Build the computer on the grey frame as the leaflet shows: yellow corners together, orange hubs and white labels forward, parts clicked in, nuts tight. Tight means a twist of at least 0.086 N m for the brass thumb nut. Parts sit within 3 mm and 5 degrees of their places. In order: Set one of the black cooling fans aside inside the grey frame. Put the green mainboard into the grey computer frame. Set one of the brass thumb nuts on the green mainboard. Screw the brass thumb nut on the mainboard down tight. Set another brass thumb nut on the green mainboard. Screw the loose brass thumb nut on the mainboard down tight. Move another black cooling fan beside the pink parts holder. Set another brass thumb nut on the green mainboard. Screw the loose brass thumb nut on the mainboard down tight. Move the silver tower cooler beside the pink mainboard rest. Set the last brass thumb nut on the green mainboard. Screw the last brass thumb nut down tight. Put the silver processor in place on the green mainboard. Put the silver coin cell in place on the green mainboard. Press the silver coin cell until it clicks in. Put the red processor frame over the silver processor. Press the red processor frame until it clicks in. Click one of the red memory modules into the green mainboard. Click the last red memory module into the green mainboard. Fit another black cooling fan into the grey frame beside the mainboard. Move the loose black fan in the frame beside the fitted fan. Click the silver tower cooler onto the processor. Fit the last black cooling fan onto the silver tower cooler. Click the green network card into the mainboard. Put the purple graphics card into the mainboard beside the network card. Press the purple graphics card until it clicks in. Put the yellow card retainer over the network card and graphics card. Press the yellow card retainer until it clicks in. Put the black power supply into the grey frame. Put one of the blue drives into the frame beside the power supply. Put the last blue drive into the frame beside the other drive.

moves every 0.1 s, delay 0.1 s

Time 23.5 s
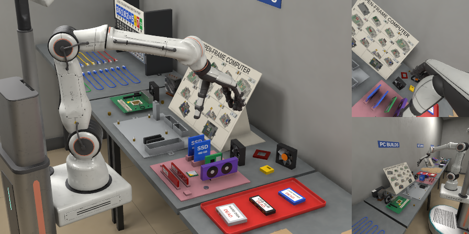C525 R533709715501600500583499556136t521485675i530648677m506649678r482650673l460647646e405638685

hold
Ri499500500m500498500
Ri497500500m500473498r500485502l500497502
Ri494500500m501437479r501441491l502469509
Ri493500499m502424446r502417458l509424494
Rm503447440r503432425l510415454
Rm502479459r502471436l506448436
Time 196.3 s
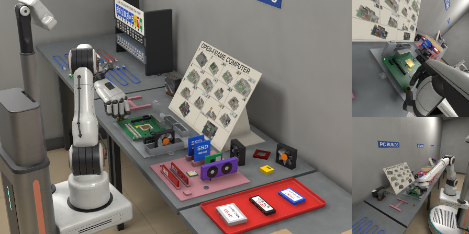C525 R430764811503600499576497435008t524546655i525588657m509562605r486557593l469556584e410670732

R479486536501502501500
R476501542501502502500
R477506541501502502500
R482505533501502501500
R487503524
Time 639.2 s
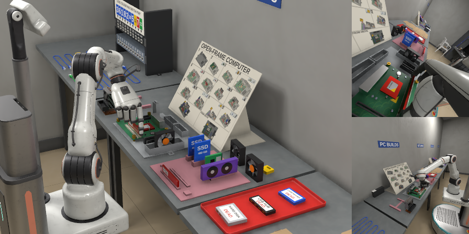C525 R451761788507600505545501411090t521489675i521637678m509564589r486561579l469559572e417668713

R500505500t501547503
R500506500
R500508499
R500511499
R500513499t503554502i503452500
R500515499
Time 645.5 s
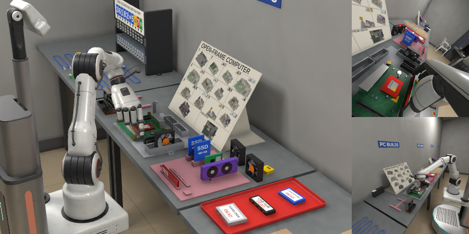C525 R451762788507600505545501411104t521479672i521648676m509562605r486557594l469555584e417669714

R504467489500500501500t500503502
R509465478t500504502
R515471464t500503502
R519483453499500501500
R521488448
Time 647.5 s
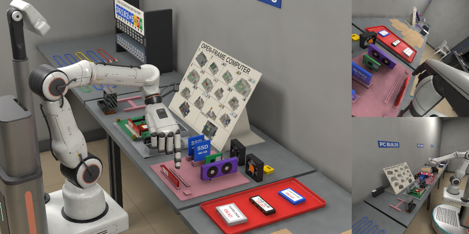C525 R490748696499600503545503411100t521484675i521648676m509562605r486557594l469555584e396660654

R504502492
hold
hold
R500500499
R500500499
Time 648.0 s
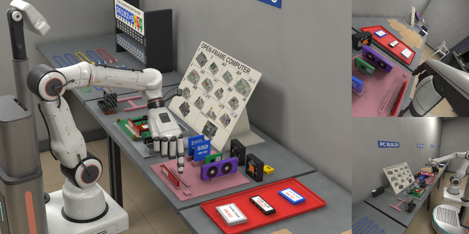C525 R492749691499600502544502410100t521484675i521648676m509562605r486557594l469555584e395660655

hold
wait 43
R500502500
R500510500499499500500
R500519501499499499500
R500526501
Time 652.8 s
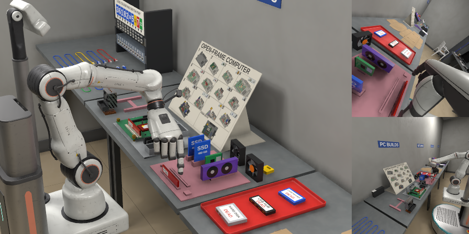C525 R492751691500600501545501411100t521484675i521648676m509562605r486557594l469555584e396660655

R500528500500500499500
R500523500
R500515500
R500507500
hold
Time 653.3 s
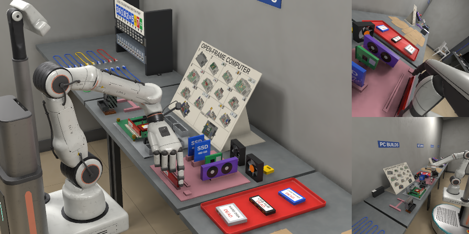C525 R492763692501600500545500411100t521484675i521648676m509562605r486557594l469555584e399659658

hold
Rt500509502i500490502
Rt500511502i500488502
Ri500490501
Rt500510502i501490502r500500499
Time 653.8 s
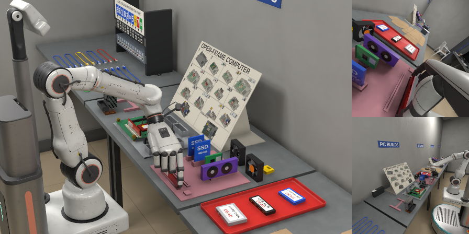C525 R492764692501600500545500411091t521489676i521642677m509562605r486557594l469555584e399659658

Rt500528504i501472504m500500496r500501496l501501497
Rt501546503i502455503r500500496l501501496
Rt501551502i502450501m500500495r500500496
Rm500500495r500500496l501501496
Rr500500496
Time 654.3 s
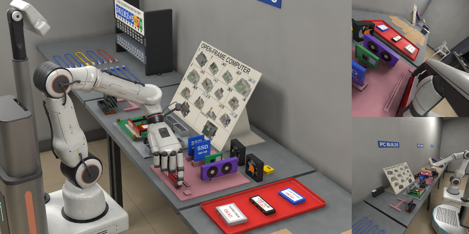C525 R492764692501600500545500411088t521491676i521639678m509562601r486557589l470556581e399659658

Rm500500496r500501496l501501497
Rm500500496r500501496l500501497
hold
Rm500500496r499501496l500501497
hold
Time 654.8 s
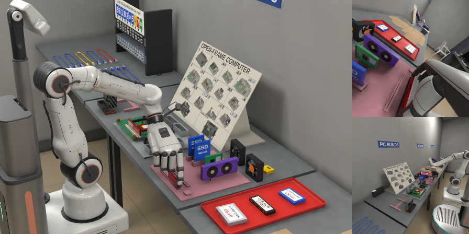C525 R492764692501600501545500411088t521491676i521639678m509562594r486558583l470558575e399659658

R500500500t502550502m500501497r499501497l500501498
hold
Rm500502498r500502499
hold
hold
R500489500
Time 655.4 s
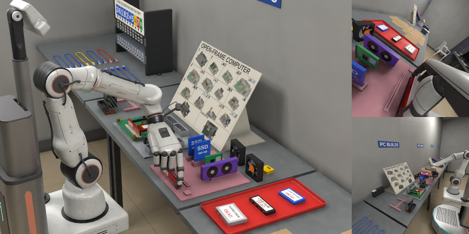C525 R492764692501600501545500411089t521491677i521640678m509564589r486560580l469559573e399659658

R499477503
R493470515
R487472530
R481481544
R478493551500500500500
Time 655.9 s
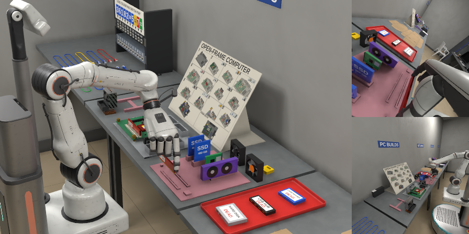C525 R488751701502600500545499411089t521491677i521640678m509564589r486560580l469559573e399660655

R476499554
R476499553
R475498553
R475498554502500501500
R475499555
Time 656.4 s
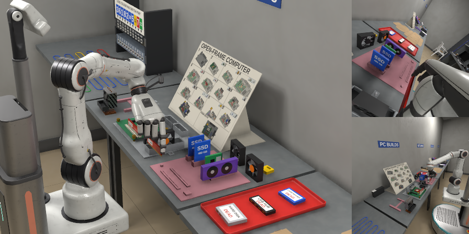C525 R474750730503600499545498411089t521491677i521640678m509564589r486560580l469559573e411657666

R476499553502499501500
R476498553
R475498554
R476498552502500500500
R475498554
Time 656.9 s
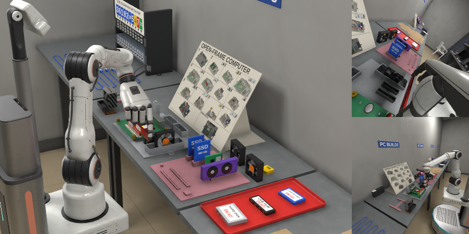C525 R461749759503600500545498411089t521491677i521640678m509564589r486560580l469559573e417659687

R475498553
R477500550
R482509540
R487518528
R493520513
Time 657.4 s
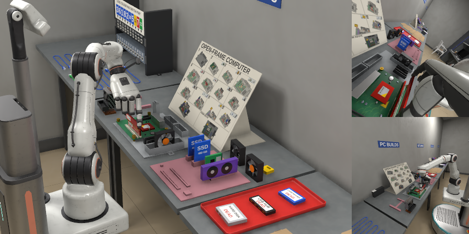C525 R449751785504600500545498411089t521491677i521640678m509564589r486560580l469559573e417667710

R499515503502499500500
R500508499
hold
hold
hold
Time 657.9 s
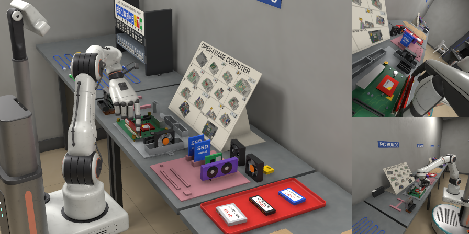C525 R448757787504600501546500411089t521491677i521640678m509564589r486560580l469559573e417668713

hold
hold
hold
R500499498
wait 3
R500500499
R501501499
R501502499501501499500
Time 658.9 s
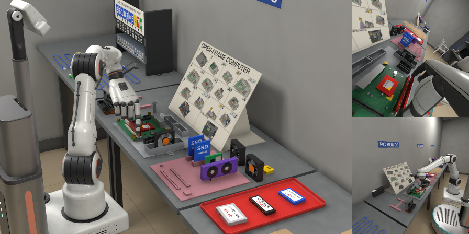C525 R448757787504600502546500411089t521491677i521640678m509564589r486560580l469559573e417668713

R500502498
R500502498
R500502499
R500502499
R500502499
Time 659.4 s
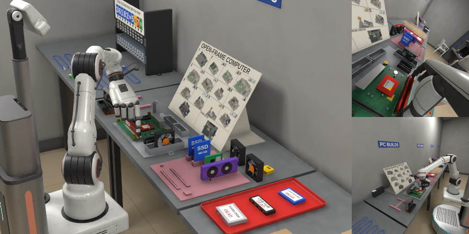C525 R448758787505600502545500411089t521491677i521640678m509564589r486560580l469559573e417668713

R500502499
R500502499
R500502499
R500503499
R500503499
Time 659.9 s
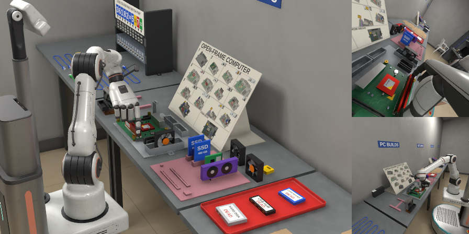C525 R448760787504600502545500411089t521491677i521639678m509564589r486560580l469559573e417669713

R500504499
R500499499
hold
hold
hold
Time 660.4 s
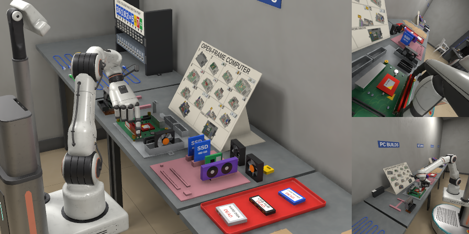C525 R448760787504600503545500411089t521491677i521640678m509564589r486560580l469559573e417668713

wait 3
R501501499
R501503499
R500505499
R500508498
R500510498
R500512498
R500514498
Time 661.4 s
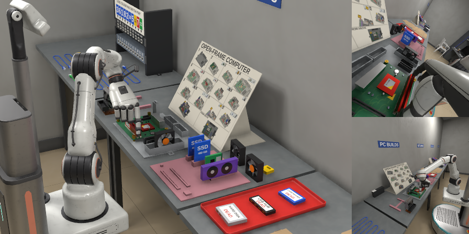C525 R448760787505600503545501411089t521491676i520640678m509564589r486560580l469559573e417668713

R500516498
R500517498
R500518498
R500518498
hold
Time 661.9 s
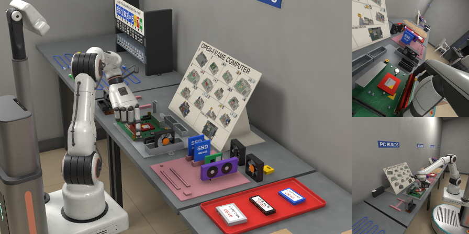C525 R448762787505600503545501411089t521491676i520640677m509564589r486560580l469559573e417669714

R501499499500500500500
R500499499
hold
hold
R501500499500500501500
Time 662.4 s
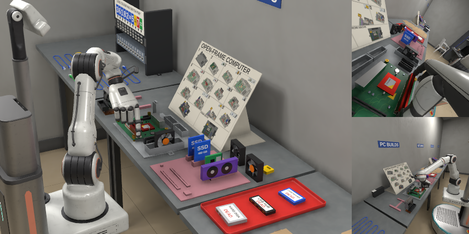C525 R448762787505600503545500411089t521491676i521640677m509564589r486560580l469559573e417669714

hold
R500499499500500500500
hold
hold
hold
Rt502546503i503454502
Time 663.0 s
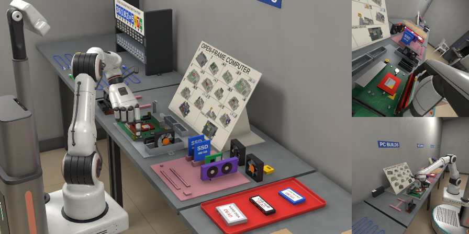C525 R448762787505600503545500411090t521490676i521640677m509564589r486560580l469559573e417669714

R500500499t501520503i501480503
R500500498t500499500i499500500
Ri500501500
Rt500499500i500501500
Ri500501501
Rt500499500i500503500
Rt500497499i501506498m500498507r500499502l501497504
R500501499m500497510r500497509l501496505
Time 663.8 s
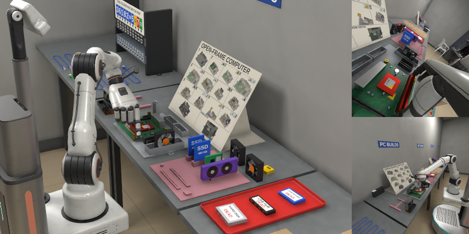C525 R448762786505600502545500411099t521485675i521647677m509564589r486560580l469559573e417669714

Rm500498511r500499507l501498508
Rm500500508r500499504l500499506
Rm500500506r500500503l500500505
Ri500504499r500500503
Rm500500502r500500503l501500502
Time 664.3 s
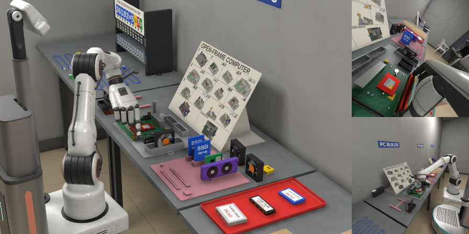C525 R448762786505600502545499411099t521484675i521647676m509561604r486558589l469555583e417669714

Rt500501501r500500503
Rl501500501
Rr500499502
R500499499
hold
Ri500501500
hold
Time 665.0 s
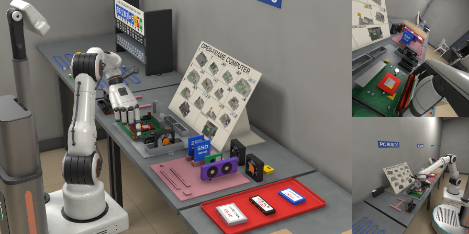C525 R448762787505600502545500411100t521484675i521650676m509562605r486557593l470555584e417669714

Ri500499500
hold
hold
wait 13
Rt501501500
hold
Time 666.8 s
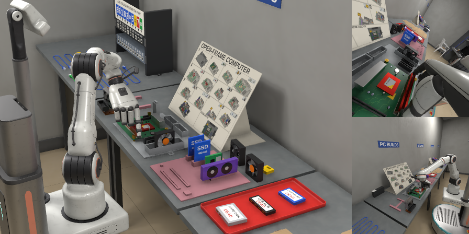C525 R448762787505600503545500411100t521484675i521649676m509562605r486557593l470555584e417669714

hold
hold
Rt499499500
hold
hold
hold
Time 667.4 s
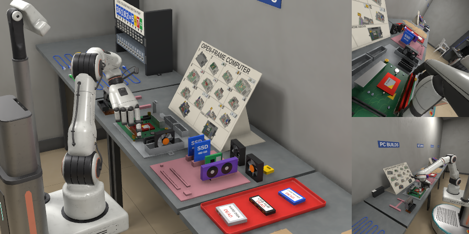C525 R448762787505600503545500411100t521483675i521649676m509562605r486557593l470555584e417669714

hold
Rt500501500
hold
hold
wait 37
R500487499
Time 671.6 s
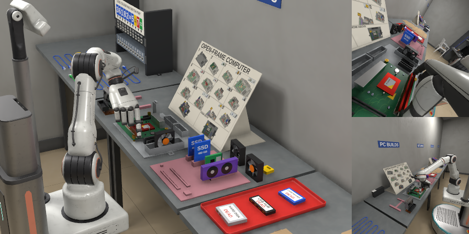C525 R448762787505600503545500411099t521484675i521649676m509562605r486557593l470555584e417669714

R501475499
R505465497
R509463494t500509502i500490503
R518466491t500514501i500484502
R527472487500501499500t500516501i500483501
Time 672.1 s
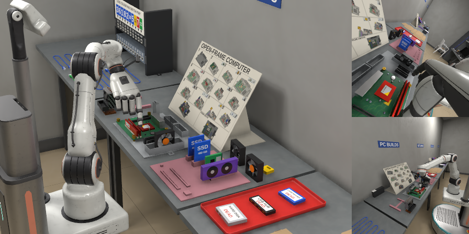C525 R451747785505600503545501411091t521489676i521643678m509562605r486557593l470555584e417667710

R533482484501501498500t500512500i500489500
R536490482501501497500t500505501i500497501
R538494481t501520501i501482501m500500497r500501498l500500498
R539495482500501498500t500504500i500497500m500500501r500500501l500500501
R539496481501501497500t500513500i500489500m500500499r500500499l500500499
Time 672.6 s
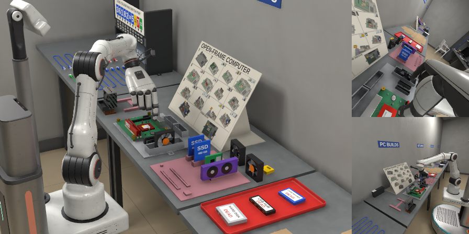C525 R470740777507600504544501410056t522513678i522619679m509562604r486557592l470555584e421664702

R538496481501501497500t499494499i499507499m500500502r500500501l500500501
R537496481501501497500
R538496481500501497500
R538496482500501497500t500497500
R538496482501501497500
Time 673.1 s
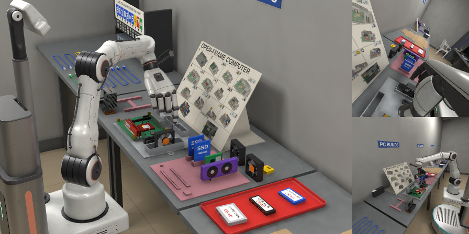C525 R491738767511599506543501410063t521509677i521625678m509562606r486557593l469555585e425662697

R538496481501501497500
R538495481501501497500
R538495481501501497500
R538496481501501497500
R536497481
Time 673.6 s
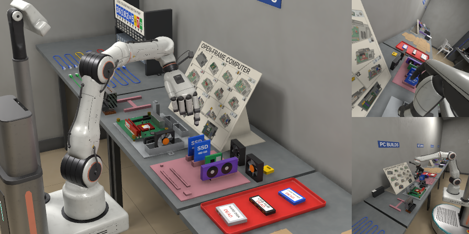C525 R512736758515599508541501409064t521508677i521625678m509562606r486557593l469555585e429662695

R537498480501500497500
R535500480501501497500
R536501478501501497500
R536502476500501497500
R534503475501501497500
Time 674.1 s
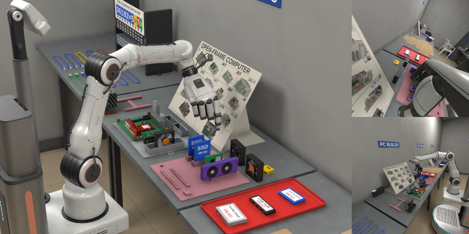C525 R533736747518598509540501408064t521508677i521625678m509562606r486557593l469555585e434663694

R533504476501501497500
R532504476501501497500
R531505476500501497500
R529505477500501497500
R522503483501500497500
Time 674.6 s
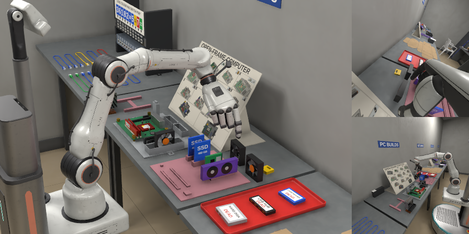C525 R552738734522597510539501408064t521508677i521625678m509562606r486557593l469555585e440664692

R514501489
R506500494
hold
hold
hold
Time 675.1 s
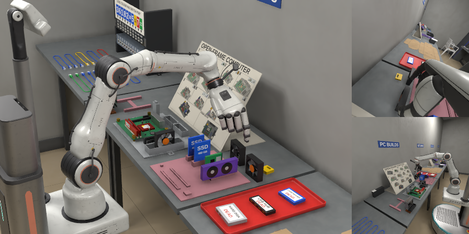C525 R558739730524597511539501408064t521508677i521625678m509562606r486557593l469555585e442665691

hold
hold
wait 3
R498509499500501500500
R498519500500501499500
R499526500
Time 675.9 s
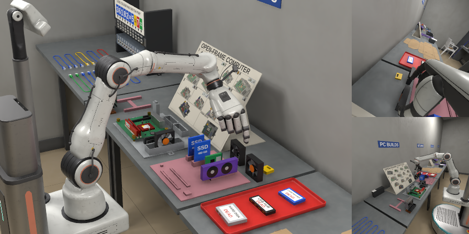C525 R557742730524597510538500407064t521508677i521625678m509562606r486557593l469555585e442665692

R499527499
R499523499
R499515499
R499507499
hold
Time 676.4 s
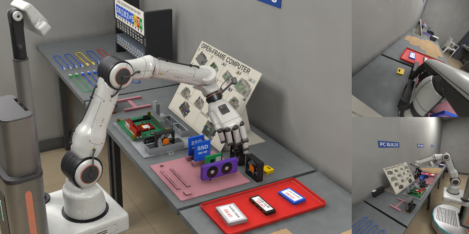C525 R557754730525596510538500407064t521508677i521625678m509562606r486557593l469555585e444666693

hold
Rt500502500i500497500
Rt500505500i500495500
Ri500495500
Rt500504500i500495500
Rt500504500i500495500
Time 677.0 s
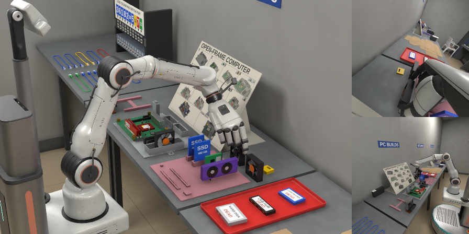C525 R557754730525596510538500407057t521512677i521620678m509562606r486557593l469555585e444666693

Rt500504500i500495500
Rt500504500i500495500
Rt500504500i500495500
Rt500500499i500499500
Rt501509499i501491499m500500497r500500498l501500498
Rt501519498i502482498m500499495r500500496l501501496
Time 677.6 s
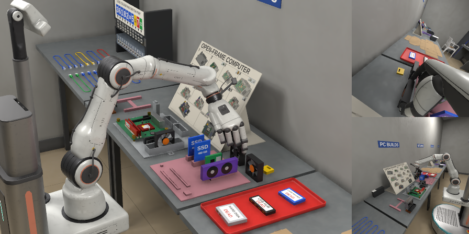C525 R557754730525596510538500407051t521515676i521614678m509562606r486557593l469555585e444666693

Rt501526497i502475496r500500496
Ri502476497m500500495r500500496l501501496
Rt501527497i502473496m500500495r500500496l501501497
Rt502527497m500500496r500500496l501501497
Rm500500496r499501496l500501497
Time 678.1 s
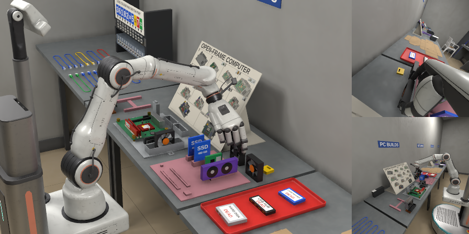C525 R557754730525596510538500407048t521518676i521612678m509561597r486557587l470557578e444666693

Ri503474496m500500496r499501496l500501497
R499497500m500500496r500501496l500501497
R499487500m500501496r500501497l500501497
R497476500500498500500
R488468505500489500500m500502498r499502498l500501498
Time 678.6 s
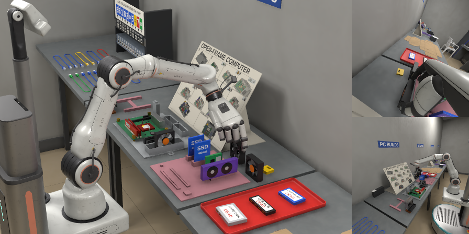C525 R557751730525596510538500408048t521518676i521613678m509562591r486559581l469559574e444666693

R478467511500479500500
R470473515500472500500
R467484517500468500500
R465489518500466500500
R464489519501465500500
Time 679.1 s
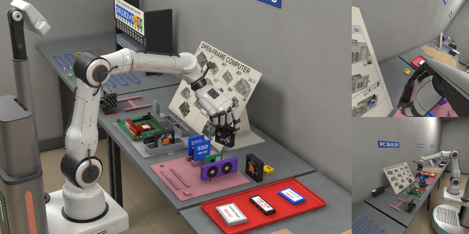C525 R543738738518597519576499435049t521518676i521613678m509563590r486560580l469560572e427659681

R465488519501466500500
R465489519501466500500
R467489518501467500500
R469490517501468501500
R470490517501470501500
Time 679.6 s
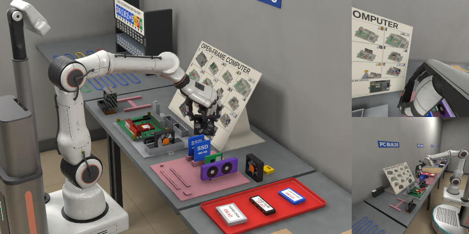C525 R523732749504597525600498493049t521518676i521613678m509563590r486560580l469560572e409657666

R471490518502470501500
R472491518502471501500
R474491518501471501500
R476493520501471502500
R481498528501470502500
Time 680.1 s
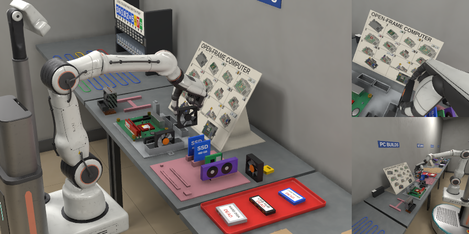C525 R507728759490597522588498548049t521518676i521613678m509563590r486560580l469560572e404658663

R488502536502468502500
R491505541502466502500
R492506543502466502500
R491506544501466501500
R491506543501466501500
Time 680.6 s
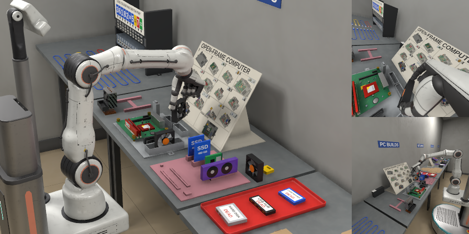C525 R499730779478597511544500590049t521518676i521613678m509563590r486560580l469560572e420657675

R491506543502465502500
R490507543502466502500
R490506540501469502500
R491505538501470502500
R492510533501474502500
